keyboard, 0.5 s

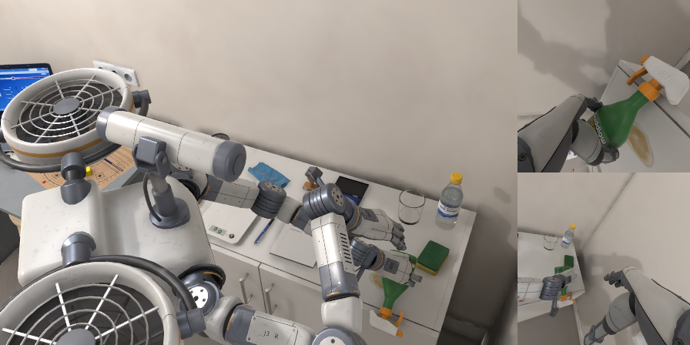R 146 881 651, 0 100 0, 96 0 29, 96, tips 15 -12 123, 21 106 124, 4 106 125, -13 107 122, -28 104 102. L 266 1232 805, 20 83 51, -89 -6 45, 74, tips 15 -6 124, 24 -95 126, 7 -95 125, -10 -42 56, -22 -42 51. Camera 1303, -7 70 71, 100 10 0

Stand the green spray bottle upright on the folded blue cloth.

L> d1 r4 w2 x15 thumb 1 0 1
